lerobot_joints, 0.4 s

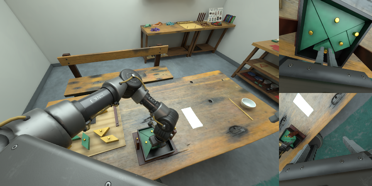R joints -25 132 20 114 -63 29 137, 433 -461 1209, 0 0 -100, 0 -100 0, 110. L joints 78 -11 -120 97 -64 -15 56, 344 -33 857, 0 0 -100, 62 -79 0, 13. Torso joints 855. Base. Head 16 48. Camera 126 21 1549, 64 18 -74, 27 -96 0
{"right_j1.pos": -25.3, "right_j2.pos": 131.7, "right_j3.pos": 20.1, "right_j4.pos": 113.5, "right_j5.pos": -63.1, "right_j6.pos": 29.0, "right_j7.pos": 137.4, "right_grip.pos": 100, "left_j1.pos": 77.8, "left_j2.pos": -11.3, "left_j3.pos": -120.0, "left_j4.pos": 96.9, "left_j5.pos": -64.0, "left_j6.pos": -14.9, "left_j7.pos": 56.1, "left_grip.pos": 11, "t1.pos": 854.5, "forward.pos": 0.0, "left.pos": 0.0, "turn_left.pos": 0.0, "pan.pos": 15.9, "tilt.pos": 47.9}

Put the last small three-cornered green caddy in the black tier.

{"right_j1.pos": -25.3, "right_j2.pos": 131.7, "right_j3.pos": 20.1, "right_j4.pos": 113.6, "right_j5.pos": -63.1, "right_j6.pos": 28.9, "right_j7.pos": 137.4, "right_grip.pos": 100, "left_j1.pos": 74.7, "left_j2.pos": -10.9, "left_j3.pos": -121.1, "left_j4.pos": 93.3, "left_j5.pos": -62.8, "left_j6.pos": -16.4, "left_j7.pos": 52.6, "left_grip.pos": 0, "t1.pos": 854.7, "forward.pos": 0.2, "left.pos": 0.1, "turn_left.pos": 0.0, "pan.pos": 15.9, "tilt.pos": 47.9}
